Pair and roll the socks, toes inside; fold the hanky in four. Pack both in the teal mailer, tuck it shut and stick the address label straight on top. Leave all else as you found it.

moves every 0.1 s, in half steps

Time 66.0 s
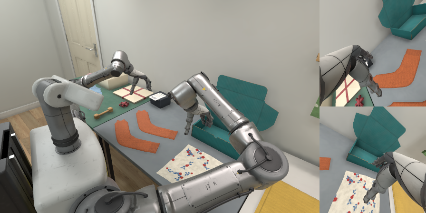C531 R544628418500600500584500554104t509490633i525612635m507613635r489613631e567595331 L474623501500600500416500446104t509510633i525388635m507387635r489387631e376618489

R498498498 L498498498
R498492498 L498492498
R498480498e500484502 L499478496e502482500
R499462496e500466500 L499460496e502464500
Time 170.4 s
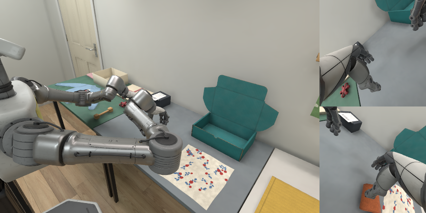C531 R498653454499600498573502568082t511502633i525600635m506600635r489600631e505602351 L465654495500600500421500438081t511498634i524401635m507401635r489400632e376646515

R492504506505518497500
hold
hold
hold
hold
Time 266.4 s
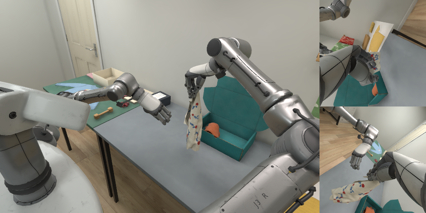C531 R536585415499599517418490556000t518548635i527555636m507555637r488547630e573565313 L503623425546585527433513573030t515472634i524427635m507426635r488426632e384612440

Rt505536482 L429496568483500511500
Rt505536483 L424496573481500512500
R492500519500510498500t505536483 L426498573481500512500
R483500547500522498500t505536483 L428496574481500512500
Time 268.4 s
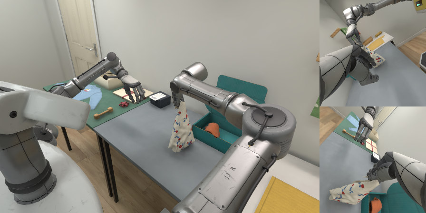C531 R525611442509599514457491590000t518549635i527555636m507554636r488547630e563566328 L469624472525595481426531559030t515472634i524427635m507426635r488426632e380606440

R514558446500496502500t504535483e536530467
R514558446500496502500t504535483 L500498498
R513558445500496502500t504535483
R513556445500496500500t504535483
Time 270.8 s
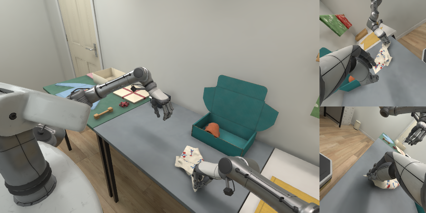C531 R544671371485599507424484563000t518549635i527555636m507555636r488547629e589597273 L505634448511599491423515562030t515472634i524427635m507426635r488426632e403611443

R512520449497486505500t504535483
R512520449497486505500t504535483
R506512464497488505500t504535483
R502506482t504535483 L498498498
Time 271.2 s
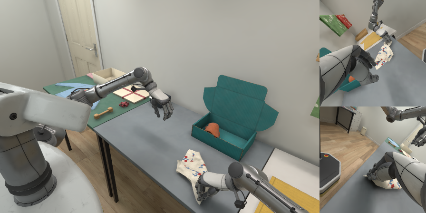C531 R546675361481598503419482556000t518548635i527555636m507555637r488547629e589601267 L505634447511599491423515562030t515472634i524427635m507426635r488426632e403611443

Rt504535483
Rt504535483
Rt504535483
Rt504535483
R498498500t504535483
R500500502t504535483 L497498497
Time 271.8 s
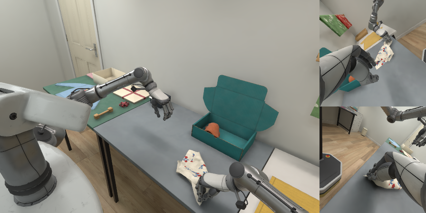C531 R546675361480598503419482555000t518548635i527555636m507555637r488547629e589602267 L505634447511599491423515562030t515472634i524427635m507426635r488426632e403611443

Rt504535483
Rt504535483
Rt504535483
Rt504535483
Rt504535483 L502502490502492502500t499503500i500497500m500497500r500497499
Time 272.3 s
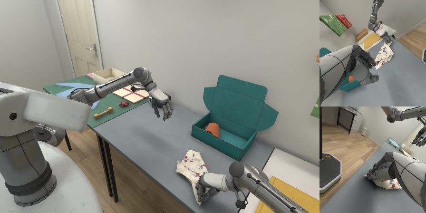C531 R546675361480598503419482555000t518548635i527555636m507555637r488547629e589602267 L505634447511599491423515562030t515472634i524427635m507426635r488426632e402611443

Rt504535483 L517520463503470507500t499507500i500493500m500494500r500493499
Rt504535483 L529536435504452509500t499508500i500492500m500493500r500492500
Rt504535483 L535544420504444509500
R498498498t504535483 L537542418504442509500
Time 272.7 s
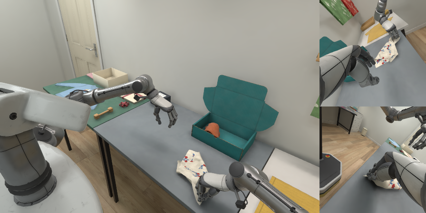C531 R546675361480598503419482555000t518548635i527555636m507555637r488547629e589602267 L509639439507600495410509542043t514479634i524420635m507420635r488419631e400613443

Rt504535483 L537544418502440509500
Rt504535483 L536544422503442507500
Rt504535483 L535548428503446507500
Rt504535483 L534550434503450505500
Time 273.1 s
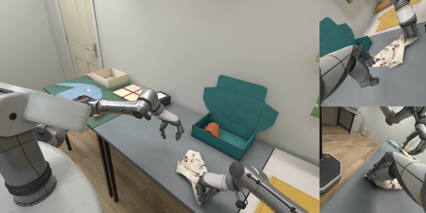C531 R546675361480598503419482555000t518548635i527555636m507555637r488547629e589602267 L517648424502600499400502502046t514480634i524418635m507419635r488418632e407620442

Rt504535483 L532552442502458502500
Rt504535483 L528556449502464500500
Rt504535483 L527558455502468498500
Rt504535483 L523552462502472498500
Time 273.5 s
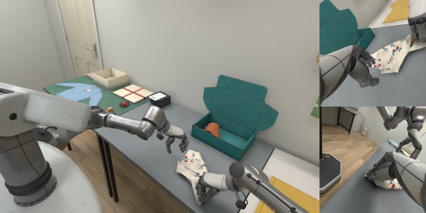C531 R546675361480598503419482555000t518548635i527555636m507555637r488547629e589602267 L524661412500600500405500470046t514480634i524418635m507419635r488418632e419632437

Rt504535483 L513530478500484500500
Rt504535483
Rt504535483 L497500497
Rt504535483
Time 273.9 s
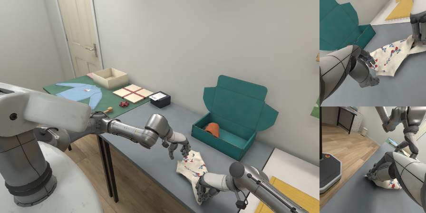C531 R546675361480598503419482555000t518548635i527555636m507555637r488547629e589602267 L526665409500600500407500463046t514480634i524418635m507419635r488418632e422636435

Rt504535483 L498506500500496500500t500497500i500502500m500502500r500503500
Rt504535483 L502522502500484500500t500499500i501500500m500501500r500504500
Rt504535483 L502540502500474500500t501490499i500505500m500503500
Rt504535483 L502544500500470498500t500499500i500501500
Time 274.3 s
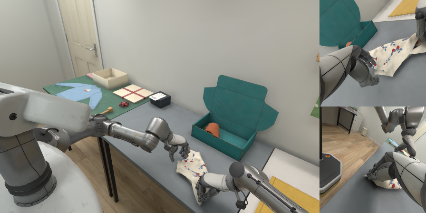C531 R546675361480598503419482555000t518548635i527555636m507555637r488547629e589602267 L526670409500600499411499454042t514478634i525419635m507420635r488421632e424640433

Rt504535483 L502540500502472498500t500498500m500501500
Rt504535483 L500532500502484500500t500490498i500506499m500504499
Rt504535483 L500522500t500501500i500502500m500501500
Rt504535483 L498512500t500496500i500503500m500502500
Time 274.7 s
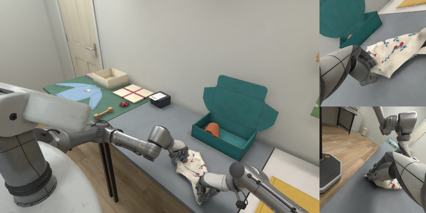C531 R546675361480598503419482555000t518548635i527555636m507555637r488547629e589602267 L527677410500600500418500443030t515470633i525425635m507424635r488422632e425646429

Rt504535483 Lt499506502i500498501m500499501
Rt504535483 Lt499504501
Rt504535483 Lm500499500
Rt504535483 Li500499500
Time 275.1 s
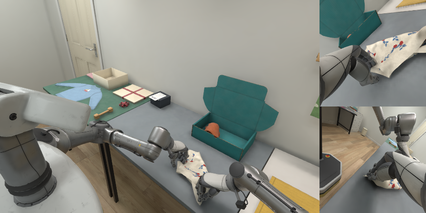C531 R546675361480598503419482555000t518548635i527555636m507555637r488547629e589602267 L527677410500600500418500443037t514476634i525423636m507423635r488422632e425646429

Rt504535483
Rt504535483
Rt504535483 L498498502
Rt504535483
Rt504535483
Rt504535483
Rt504535483 Lt500498500i500501500m500501500r500501500
Rt504535483 Lt501495500i500504500m500504500r500505500
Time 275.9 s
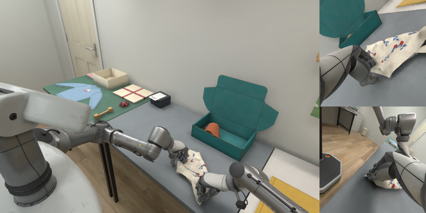C531 R546675361480598503419482555000t518548635i527555636m507555637r488547629e589602267 L527677410500600500418500443038t514476634i525422635m507422635r489422632e425646429

Rt504535483 Lt501494500i500505500m500505500r500506500
Rt504535483 Lt501495500i500505500m500505500r500506500
Rt504535483 L498500500t501495500i500505500m500505500r500506500
Rt504535483 Lt501496500i500505500m500505500r500506500
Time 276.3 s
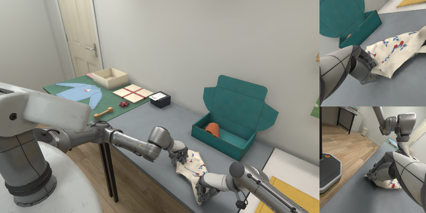C531 R546675361480598503419482555000t518548635i527555636m507555637r488547629e589602267 L527677410500600500418500443024t515469634i525429636m507429635r489430632e425646429

Rt504535483 Lt501496500i500505500m500505500r500506500
Rt504535483 Lt501496500i500506500m500505500r500506500
Rt504535483 Lt501496500i500506500m500505500r500506500
Rt504535483 L498500502t501496500i500506500m500505500r500506500
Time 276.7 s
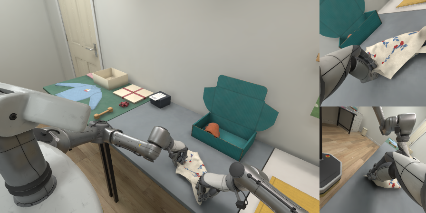C531 R546675361480598503419482555000t518548635i527555636m507555637r488547629e589602267 L527677410500600500417500443013t516464634i525435636m507435635r489437632e425646429

Rt504535483 Lt501496500i500506500m500505500r500506500
Rt504535483 L498500502t501496500i500506500m500505500r500506500
Rt504535483 L498500502t501496500i500506500m500505500r500506500
Rt504535483 Lt501496500i500507499m500505500r500506499
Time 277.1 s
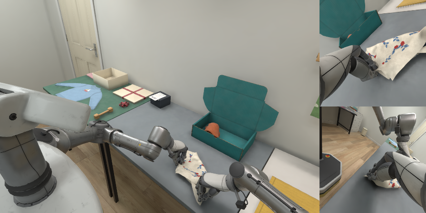C531 R546675361480598503419482555000t518548635i527555636m507555637r488547629e589602267 L527677410500600500418500443003t517460634i525441636m507441635r489444632e424646430

Rt504535483 Lt501496500i500507499m500505500r500505499
Rt504535483 Lt501496500i500506499m500506500
Rt504535483 Lt501494500m500507499
Rt504535483 Lt501494499i499504499m500503499
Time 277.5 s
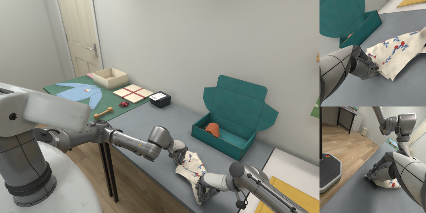C531 R546675361480598503419482555000t518548635i527555636m507555637r488547629e589602267 L527677411500600500418500443000t517460636i526445636m507444637r489449631e424646430

Rt504535483 Lt502480493i497511496m499507496
Rt504535483 Lt504468486i494518492m499511494
Rt504535483 Lt505462482i493520490m498513493
Rt504535483 Lt505462482
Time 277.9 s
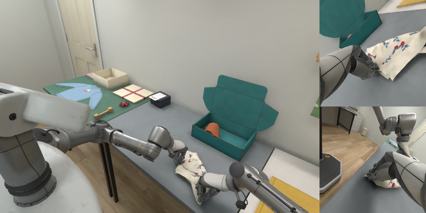C531 R546675361480598503419482555000t518548635i527555636m507555637r488547629e589602267 L526677411500600500417500443000t517457635i527449635m505446636r489449631e424646430

Rt504535483 Lt505462482i492518491
Rt504535483 L496490499t504466483
Rt504535483 L492476498t504469484m501504498
Rt504535483 L488464497t504469484i492519491
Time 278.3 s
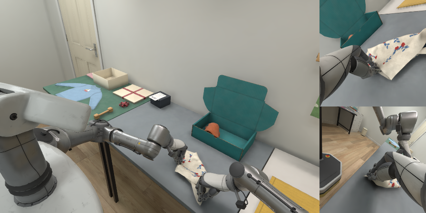C531 R546675361480598503419482555000t518548635i527555636m507555637r488547629e589602267 L526675410500600500417500444000t518453634i527447635m505454632r489449631e424645430

Rt504535483 L488460497t504469484
Rt504535483 L488460499t504469485e501476513
Rt504535483 L488462497t504469484
Rt504535483 L490472498t504469484
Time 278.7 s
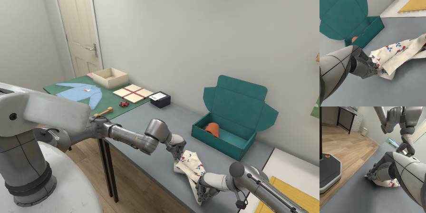C531 R546675361480598503419482555000t518548635i527555636m507555637r488547629e589602267 L524667410500600500417500444000t518454634i527447635m505454632r489449631e424641432

Rt504535483 L494486499t504469484
Rt504535483 Lt504469484
Rt504535483 Lt504469484
Rt504535483 Lt504469484
Rt504535483 Lt504469484
Rt504535483 Lt504469484
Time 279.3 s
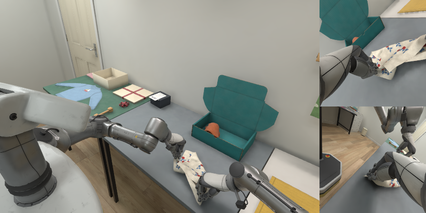C531 R546675361480598503419482555000t518548635i527555636m507555637r488547629e589602267 L523666410500600500418500443000t518453634i527447635m505454632r489449631e424640433

R502476502501498496500t504535483 L498482500t504469484
R504448509501496494500t504535483e502466511 L498458502t504469484
R505428513501496494500t504535483 L497440503500502500500t504469484
R507424514501494494500t504535483 L495436503t504469484
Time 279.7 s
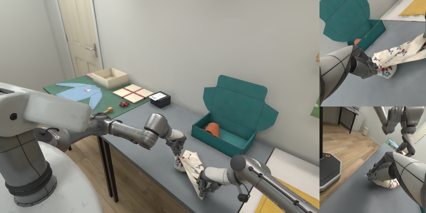C531 R548667363483599503417484554000t518548635i527555636m507555637r488547629e589596268 L523660411500600500417500444000t518453634i527447635m505454632r489449631e426636434

R507424514501494494500t504535483 L498436502500502500500t504469484
R507424514502494492500t504535483 L498438502500502500500t504469484
R507424514502494492500t504535483 L497438503500504500500t504469484
R507424514501494494500t504535483e497462514 L497436505t504469484
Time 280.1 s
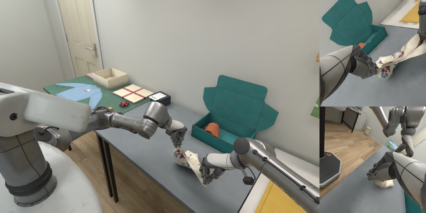C531 R550651366488599504414488550000t518549635i527555636m507555637r488547629e589589269 L523647411500600500416500445000t518453634i527447635m505454632r489449631e428629436

R510426519503494495500t504535483 L501436506t504469484
R515430522503494495500t504535483 L503438507t504469484e514456509
R521432525503496497500t504535483 L506440512t504469484
R524434528505496497500t504535483 L509440514t504469484
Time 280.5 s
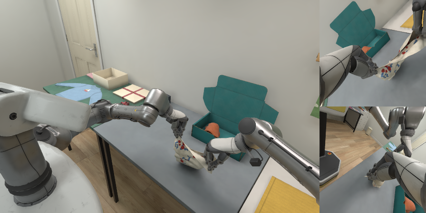C531 R553638370491599506412490547000t518549635i527555636m507555637r488547629e588582272 L524636413500600500416500446000t518453634i527447635m505454632r489449631e431620438

R524436530505494497500t504535483 L511440515t504469484
R526438529505494497500t504535483 L511440515t504469484
R526436531505496497500t504535483e494480536 L511440517t504469484
R526436531505496497500t504535483e492476535 L511440517t504469484
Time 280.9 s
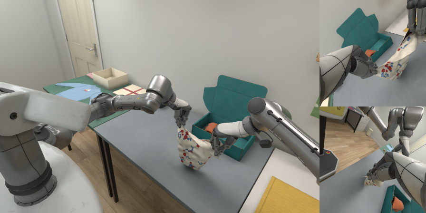C531 R559624377493599509410489543000t518549635i527555636m507555637r488547629e587579278 L527622416500600500416500446000t518453634i527447635m505454632r489449631e435612439

R526434531505496497500t504535483 L511438517t504469484
R526436531505496497500t504535483 L509440516500502498500t504469484e505438505
R526436531505496497500t504535483 L511440517t504469484e496432507
R524436528505496497500t504535483 L509440516t504469484
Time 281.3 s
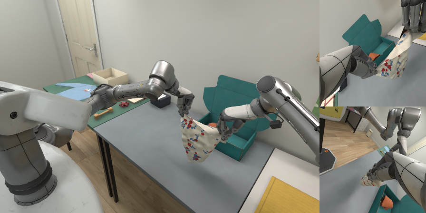C531 R565610384494599512409489540000t518549635i528555636m507555637r488547629e586574285 L529610420500600500416500446000t518453634i527447635m505454632r489449631e436600440

R518454521t504535483 L506456512t504469484
Rt504535483 Lt504469484
R500496500t504535483 L500494500t504469484
Rt504535483 Lt504469484
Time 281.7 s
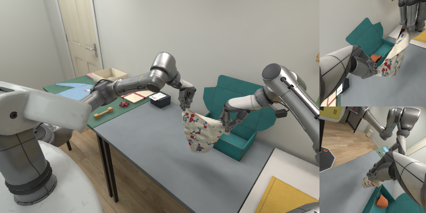C531 R568605387494599513408489539000t518549635i528555636m507555637r488547629e585572289 L530605422500600500416500446000t518453634i527447635m505454632r489449631e437597440

Rt504535483 Lt504469484
Rt504535483 Lt504469484
Rt504535483 L496500499t504469484
R496498499t504535483 Lt504469484
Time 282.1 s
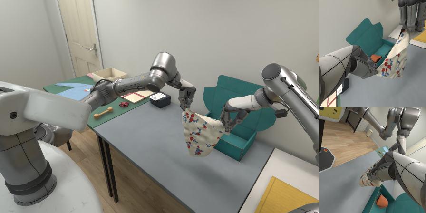C531 R568605387494599513408490539000t518549635i528555636m507555637r488547629e585572289 L530605422500600500416500446000t518453634i527447635m505454632r489449631e437597440

Rt504535483 L497500497t504469484
R496498499t504535483 Lt504469484
Rt504535483 Lt504469484
Rt504535483 Lt504469484
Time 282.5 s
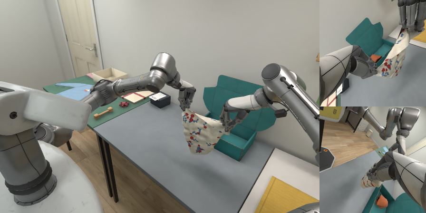C531 R568605387494599513408490539000t518549635i528555636m507555637r488547629e585572289 L530605422500600500416500446000t518453634i527447635m505454632r489449631e436597440

Rt504535483 L498498500t504469484
Rt504535483 Lt504469484
Rt504535483 Lt504469484
Rt504535483 Lt504469484
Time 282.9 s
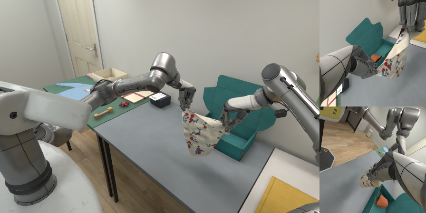C531 R568605387494599513408490539000t518549635i528555636m507555637r488547629e585572289 L530605422500600500416500446000t518453634i527447635m505454632r489449631e436597440

Rt504535483 Lt504469484
Rt504535483 Lt504469484
Rt504535483 Lt504469484
Rt504535483 Lt504469484
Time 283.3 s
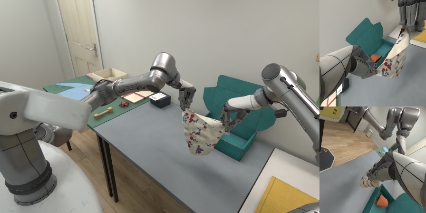C531 R568605387494599513408490539000t518549635i528555636m507555637r488547629e585572289 L530605422500600500416500446000t518453634i527447635m505454632r489449631e436597440

Rt504535483 Lt504469484
R500498502500504500500t504535483 L500498502t504469484
R506498510496522499500t504535483 L506498510t504469484
R515500516494538499500t504535483 L512500517t504469484
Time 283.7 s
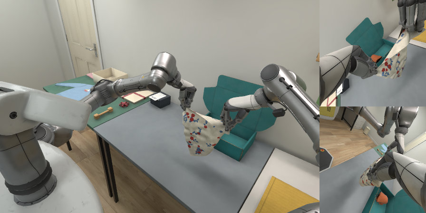C531 R569605388496599512413491548000t518549635i527555636m507555637r488547629e584572288 L531605423500600500416500446000t518453634i527447635m505454632r489449631e437597440

R518500521494546499500t504535483e497482495 L516500520500500500500t504469484
R518500521494548501500t504535483e495480493 L518500521t504469484
R516498520494548501500t504535483 L517500522t504469484
R518498519492548498500t504535483 L515500522t504469484
